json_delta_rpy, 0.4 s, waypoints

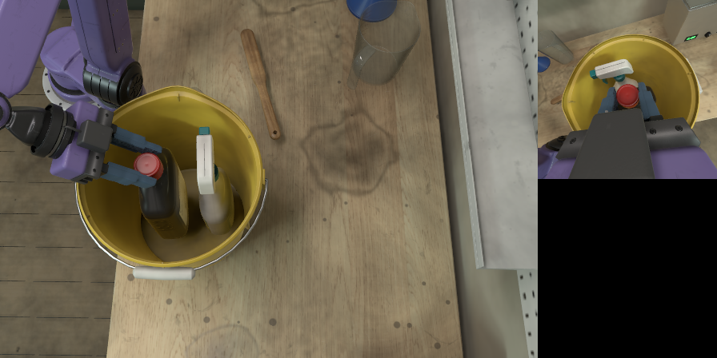R 196 -269 298, 74 -7 -67, -9 -100 1, 38. Camera 370 -527 1001, 0 32 -95, 100 1 1

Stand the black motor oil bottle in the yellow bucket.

{"arm": {"position": {"x": -0.9, "y": 5.5, "z": -54.3}, "rotation": {"roll": 0.2, "pitch": 0.2, "yaw": 0.1}, "grip": 0.00}}
